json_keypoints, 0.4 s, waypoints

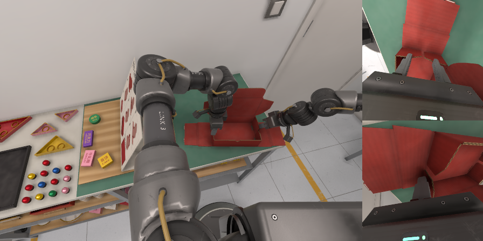R 530 -112 31, 25 40 -88, -33 89 32, 0. L 509 123 71, 1 0 -100, 100 -2 1, 53. Base. Camera 101 247 766, 54 3 -84, 0 -100 -3
{"right": {"points": [500.2, -160.0, 136.9, 533.5, -120.5, 28.1, 527.0, -102.7, 34.4]}, "left": {"points": [507.6, 123.4, 191.4, 545.9, 122.1, 71.9, 472.6, 123.7, 70.9]}, "base": [0.0, 0.0, 0.000]}

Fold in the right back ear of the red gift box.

{"right": {"points": [496.2, -87.3, 136.4, 540.6, -72.7, 25.4, 534.9, -53.6, 27.4]}, "left": {"points": [512.0, 125.4, 175.7, 549.8, 124.1, 55.6, 473.8, 125.7, 55.7]}, "base": [0.1, 0.0, 0.000]}
